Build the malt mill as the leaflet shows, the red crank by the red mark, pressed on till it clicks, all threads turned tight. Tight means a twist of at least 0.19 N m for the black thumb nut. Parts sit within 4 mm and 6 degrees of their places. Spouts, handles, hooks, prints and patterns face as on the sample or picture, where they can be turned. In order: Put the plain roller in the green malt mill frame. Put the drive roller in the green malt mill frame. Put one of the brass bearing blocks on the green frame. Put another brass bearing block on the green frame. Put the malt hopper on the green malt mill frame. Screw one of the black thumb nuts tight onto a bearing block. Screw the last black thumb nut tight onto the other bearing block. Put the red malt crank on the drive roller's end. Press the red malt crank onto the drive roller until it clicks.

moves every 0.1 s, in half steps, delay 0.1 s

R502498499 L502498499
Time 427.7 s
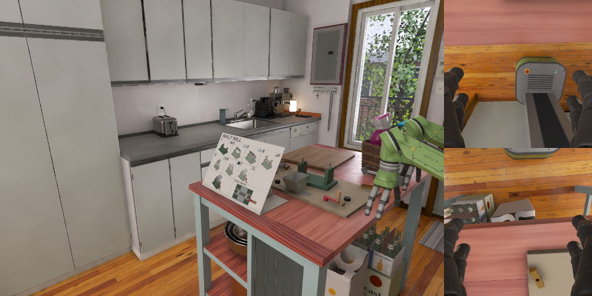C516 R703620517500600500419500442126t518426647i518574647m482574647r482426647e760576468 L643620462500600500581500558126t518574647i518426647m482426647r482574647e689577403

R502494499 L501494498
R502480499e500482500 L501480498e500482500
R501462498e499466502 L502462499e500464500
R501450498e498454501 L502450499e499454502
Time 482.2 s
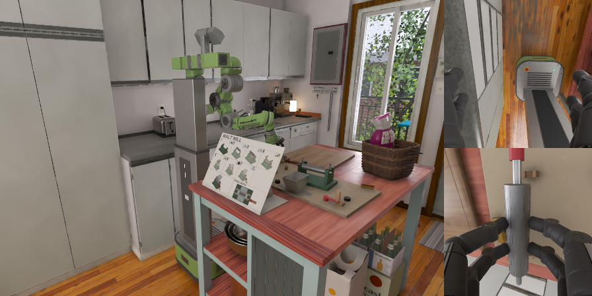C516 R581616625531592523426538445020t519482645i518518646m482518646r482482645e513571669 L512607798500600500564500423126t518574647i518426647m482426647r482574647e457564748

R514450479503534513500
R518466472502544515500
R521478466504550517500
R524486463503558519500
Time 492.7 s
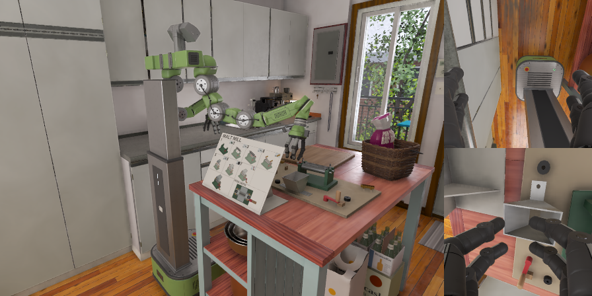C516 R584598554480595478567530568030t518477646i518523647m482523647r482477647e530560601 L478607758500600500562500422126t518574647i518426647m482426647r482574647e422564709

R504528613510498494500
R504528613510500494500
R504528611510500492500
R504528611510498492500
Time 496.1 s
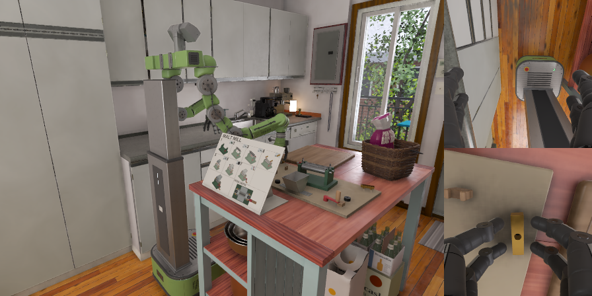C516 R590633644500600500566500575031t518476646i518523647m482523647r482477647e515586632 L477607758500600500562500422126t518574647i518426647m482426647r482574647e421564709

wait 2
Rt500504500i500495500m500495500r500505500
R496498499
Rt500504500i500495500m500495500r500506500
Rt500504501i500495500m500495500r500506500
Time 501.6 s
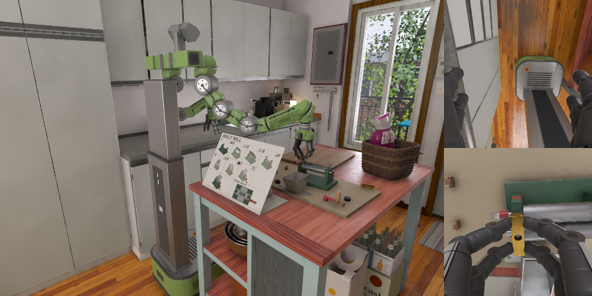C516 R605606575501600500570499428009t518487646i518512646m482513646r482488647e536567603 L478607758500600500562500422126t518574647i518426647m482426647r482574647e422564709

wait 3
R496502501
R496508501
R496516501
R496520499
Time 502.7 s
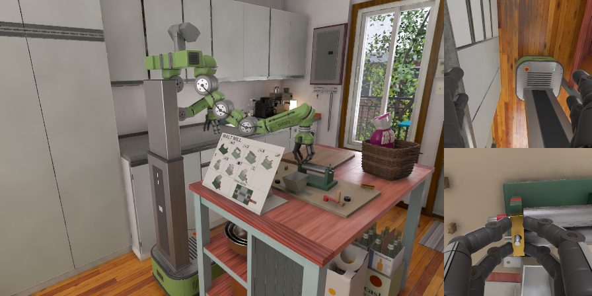C516 R605610575501600500570499428009t518487646i518512646m482513646r482488647e535569603 L477607758500600500562500422126t518574647i518426647m482426647r482574647e422564709

hold
R496500501t500512495i500483492m500482492r500519491 L498492499503500495500t500497500i500503500m500503500r500497500
R496498501500500500500t500504499i500494498m500494498r500507498e500500500 L496480499509500488500t500492500i500509500m500509500r500491500e485516486
Rt500499500i500501500m500501500r500499500e498496501 L495462497520500478500t500488500i500512500m500512500r500488500e470530474
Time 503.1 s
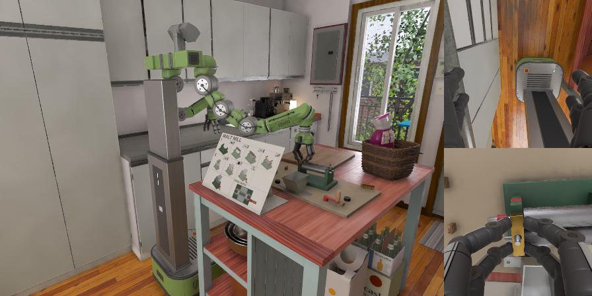C516 R605610575501600500570499428010t518487646i518512646m482513646r482488647e535569603 L478606758502600502562500422126t518572647i518428647m482428647r482572647e421565708

Rt500499500i500501500r500499500e496496501 L495448497526500470500t500490500i500511500m500511500r500489500e458536462
R496488499t500499499i500502500m500502500r500499499e500496500 L493438496532500465500t500492500i500511500m500511500r500489500e451534456
R496474499t500498500i500502500m500502500r500499500e502490499 L493434496533500461500t500494500i500511500m500511500r500489500e447534455
R498450501t500494500i500506500m500506500r500494500e507478498 L494438498530500464500t500495500i500511500m500511500r500489500
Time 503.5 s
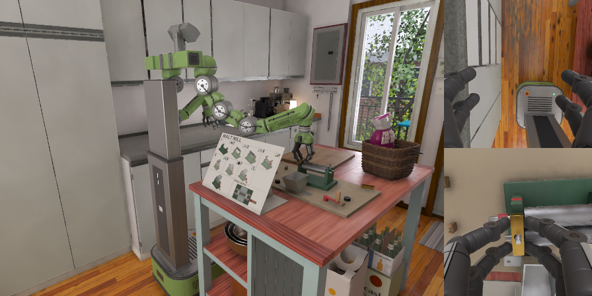C516 R605608575501600500570499428015t518484646i518515647m482516646r482485647e535567603 L478593757528593524563502422097t518558647i518445647m482445647r482555647e410573699

R498434506i500506500r500493500 L494450500526500472500t500494500i500511500m500511500r500489500
R504428517501500498500t500497500i500505500 L496466501518500480500t500493500i500511500m500511500r500489500
R507430531t500499500e510458509 L496478501511500488500t500492500i500511500m500511500r500489500e487518488
R511436546503500497500r500499500 L496490501505500495500t500491500i500512500m500512500r500488500
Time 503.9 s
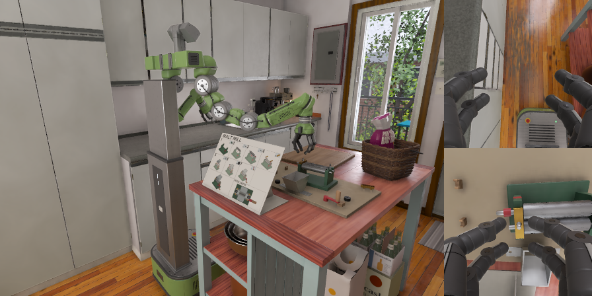C516 R605596577503600500570498428026t518479646i518521647m482521646r482479647e537562603 L477585757541584536563503422078t518551647i518456647m482456647r482544647e404576694

R517444562503500495500 Lt500491500i500512500m500512500r500488500
R523454580504500493500 Lt500491500i500512500m500512500r500488500
R527458594506500493500 Lt500491500i500511500m500511500r500489500
R529460603506500493500 Lt500488500i500506500m500506500r500494500
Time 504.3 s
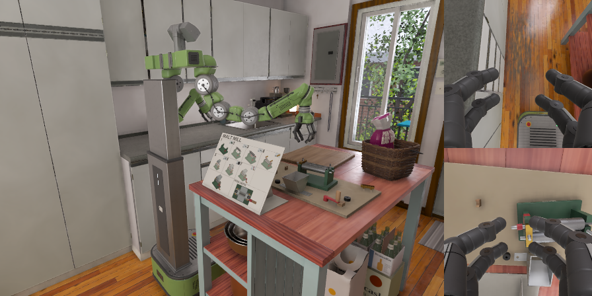C516 R611584594507600503569497428026t518479646i518521647m482521646r482478647e539554610 L477584758542583538563503422050t518538647i518472647m482472647r482528647e404578693

R529462605506500491500 Lt500488500i500505500m500505500r500495500
R526464608506500491500 Lt500498499i500503499m500503499r500497499
R522464607506500491500 Lt500491497i500516495m500516495r500484495
R513464609507500489500 Lt500497500i500501500m500501500r500499500
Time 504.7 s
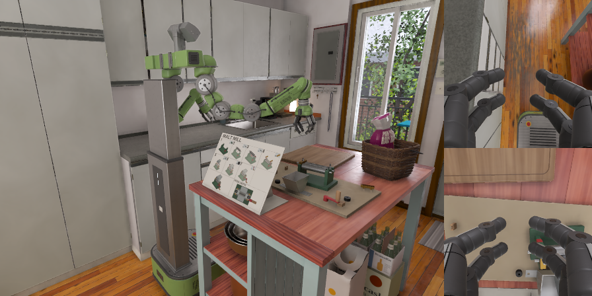C516 R617577617513599507569496428026t518479646i518521647m482521646r482478647e542551620 L477584758542583538563503422033t518528646i518479646m482479646r482521646e404578693

R505466609509500490500 Lt500496501i500497501m500497501r500503501
R498466611508500492500 Lt500499501
R494464610506500491500
R494466610506498491500
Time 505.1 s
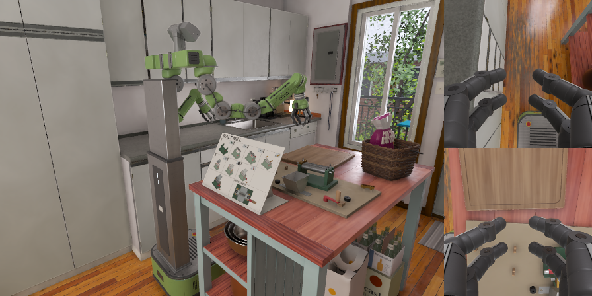C516 R618570640519597511569495428026t518479646i518521647m482521646r482478647e541551630 L477584758542583538563503422031t518524647i518477646m482477646r482523646e404578693

R494464610506498491500
R490464611506500491500
R484466609506500491500
R474466607506500491500
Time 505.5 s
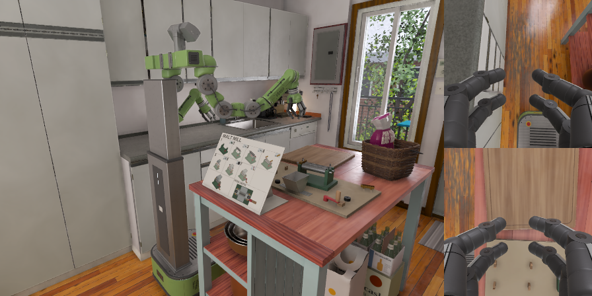C516 R617563664525596515569494428026t518479646i518521647m482521646r482478647e542550641 L477584758542583538563503422031t518524646i518477646m482477646r482523646e404578693

R471468596506498493500
R479478559503496495500
R491490520 L498498499
hold
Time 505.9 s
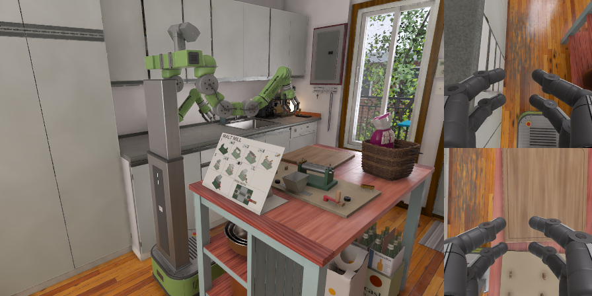C516 R613559677528594518570492429026t518479646i518521647m482521646r482478647e540550647 L477584758542583537563503422031t518524646i518477646m482477646r482523646e404578693

hold
hold
hold
hold
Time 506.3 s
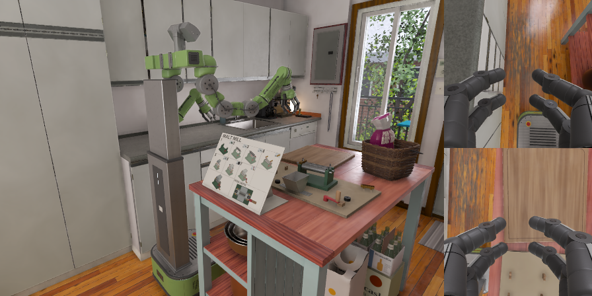C516 R614559677528594518570493429026t518479646i518521647m482521646r482478647e540550647 L478584758542583537563503422031t518524646i518477646m482477646r482523646e404578693

L496500501
R495496505499496498500 L496500499501500496500
R491494510497490497500 L496500499504500493500
R488490524493476494500 L496502499509500488500
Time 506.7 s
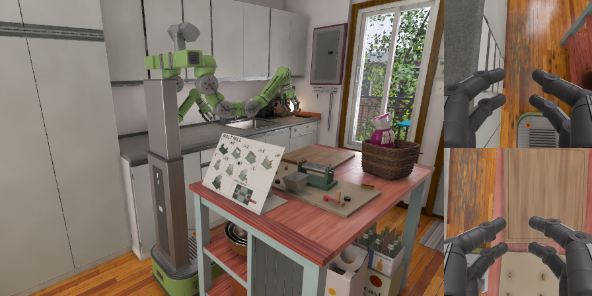C516 R613558678529594518572491431026t518479646i518521647m482521646r482478647e540550648 L477584758544581538563503422031t518524646i518477646m482477646r482523646e403578692

R481486541488460489500 L496502499517500482500
R478482552486450484500 L494502498521500476500
R474480559484444481500 L494500498521500476500
R474480561482440481500 L494500498517500482500
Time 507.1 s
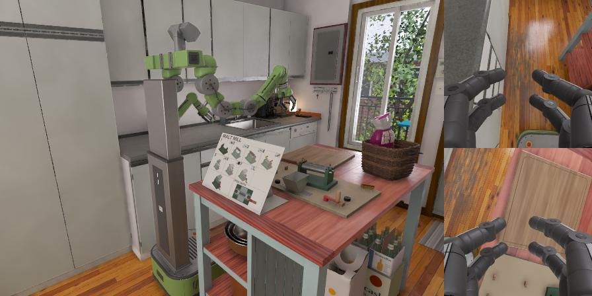C516 R610556687531593519587480455026t518479646i518521647m482521646r482478647e538549651 L477585758553570547563503423031t518524646i518477646m482477646r482523646e396581686

R474480561482440483500 L496500499511500488500
R476480560482440483500 L498500499506500493500
R476480560484440483500 L500498500503500497500
R477482556486446484500
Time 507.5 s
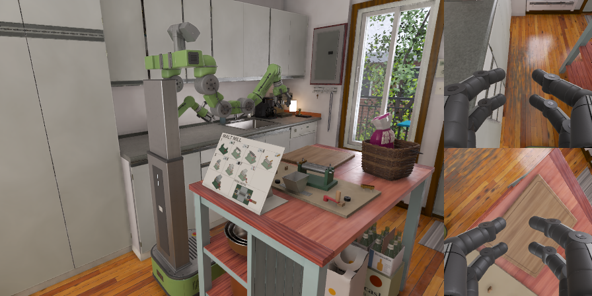C516 R605552701535591522593463505026t518479646i518521647m482521646r482478647e534546659 L477584758558562552564504423031t518524646i518477646m482477646r482523646e389581680

R479484548488452484500e484486521 Le502502501
R484486537488462489500
R488490522494476492500
R493494513497486495500
